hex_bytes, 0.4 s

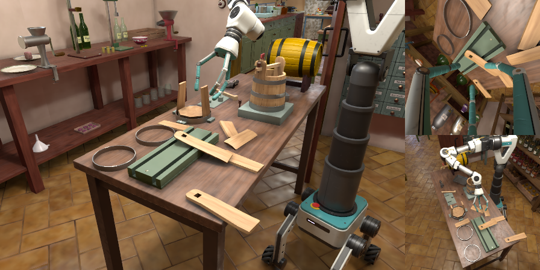R 18 316 958, -41 79 -45, 90 27 -35, 69, tips 0 -41 199, 35 21 199, -36 20 199. Base. Camera 517, 0 45 89, 100 0 0

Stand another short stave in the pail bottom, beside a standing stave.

7DC8257F98068047FB9AB8008008008008008008008008007FB809802
